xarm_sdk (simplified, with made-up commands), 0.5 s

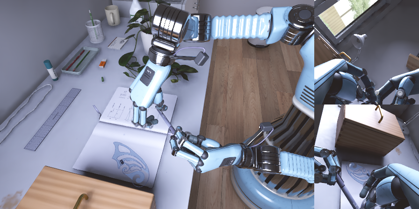R 643 -196 876, -45 -7 -89, 88 12 -46, 28, tips 16 67 126, 25 111 127, 7 111 127, -9 63 72, -20 61 62. L 625 -110 868, 18 -98 2, -93 -18 -31, 0, tips 16 -91 122, 26 -90 127, 5 -91 126, -10 -65 57, -22 -62 51. Camera 821 144 1317, -32 -61 -73, -87 50 -4
right.set_servo_cartesian([643.4, -196.4, 876.4, -152.8, 0.4, 98.0])
right.set_gripper_position(220)
right.move_thumb(16.3, 66.6, 126.3)
right.move_index(25.4, 111.0, 126.8)
right.move_middle(7.4, 111.1, 126.7)
right.move_ring(-9.2, 62.7, 72.1)
right.move_little(-20.3, 60.5, 62.3)
left.set_servo_cartesian([625.0, -109.9, 868.3, -86.3, -71.9, -173.1])
left.set_gripper_position(0)
left.move_thumb(16.3, -91.3, 121.9)
left.move_index(25.6, -90.5, 127.3)
left.move_middle(5.2, -91.4, 125.8)
left.move_ring(-9.6, -64.7, 57.3)
left.move_little(-21.9, -62.1, 50.7)

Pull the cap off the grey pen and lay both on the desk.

right.set_servo_cartesian([635.9, -196.8, 870.4, -152.3, -6.3, 89.2])
right.set_gripper_position(219)
right.move_thumb(16.5, 66.3, 126.7)
right.move_index(25.2, 110.4, 126.7)
right.move_middle(7.3, 111.2, 126.7)
right.move_ring(-9.4, 62.9, 71.9)
right.move_little(-19.6, 60.4, 62.4)
left.set_gripper_position(1)
left.move_thumb(17.5, -102.0, 116.1)
left.move_index(22.6, -81.8, 123.5)
left.move_middle(6.1, -83.0, 122.9)
left.move_ring(-9.8, -65.2, 57.6)
left.move_little(-21.3, -62.1, 50.5)
